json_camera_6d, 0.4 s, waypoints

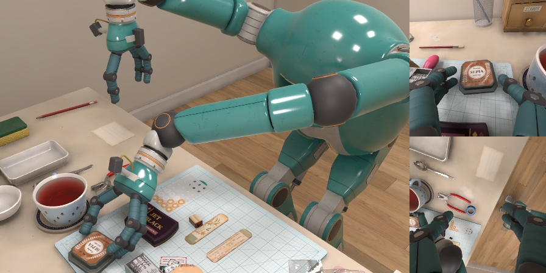R -166 -112 915, 0 84 55, 42 -50 76, 90, tips 0 -54 146, 12 53 147, -12 53 147. L -184 179 743, -50 82 -27, -75 -25 62, 75, tips 0 46 146, 12 -45 147, -12 -45 147. Camera 590, -1 -83 -55
{"right": {"position": [-0.166, -0.112, 0.915], "rotation": [-0.906, -0.232, 0.353, 0.423, -0.498, 0.757], "gripper": 0.090, "thumb": [0.000, -0.054, 0.146], "index": [0.012, 0.053, 0.147], "middle": [-0.012, 0.053, 0.147]}, "left": {"position": [-0.184, 0.179, 0.743], "rotation": [-0.439, -0.510, -0.740, -0.747, -0.250, 0.616], "gripper": 0.075, "thumb": [0.000, 0.046, 0.146], "index": [0.012, -0.045, 0.147], "middle": [-0.012, -0.045, 0.147]}}

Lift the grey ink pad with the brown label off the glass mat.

{"right": {"position": [-0.166, -0.112, 0.915], "rotation": [-0.906, -0.232, 0.353, 0.423, -0.499, 0.757], "gripper": 0.090, "thumb": [0.000, -0.054, 0.146], "index": [0.012, 0.054, 0.147], "middle": [-0.012, 0.054, 0.147]}, "left": {"position": [-0.185, 0.183, 0.743], "rotation": [-0.439, -0.511, -0.739, -0.746, -0.251, 0.617], "gripper": 0.072, "thumb": [0.000, 0.045, 0.146], "index": [0.012, -0.043, 0.147], "middle": [-0.012, -0.043, 0.147]}}
